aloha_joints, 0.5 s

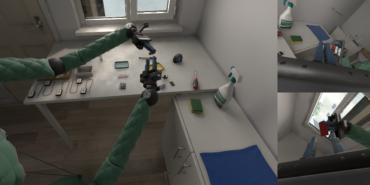R joints 16 2 -9 105 -93 26 -115, 855 -59 263, 72 58 39, -22 72 -66, 38. L joints 51 17 -35 74 -68 75 -43, 914 -21 279, -12 -97 -19, -93 5 38, 6. Torso joints 782. Camera 309 -466 746, 50 45 -74, 68 -74 1
[0.895, 0.305, -0.607, 1.294, -1.191, 1.304, -0.753, 0.05, 0.274, 0.043, -0.155, 1.832, -1.620, 0.457, -2.002, 0.35, 0.782]

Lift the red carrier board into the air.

[0.893, 0.303, -0.604, 1.294, -1.189, 1.302, -0.760, 0.00, 0.321, 0.025, -0.173, 1.785, -1.642, 0.441, -1.986, 0.35, 0.782]
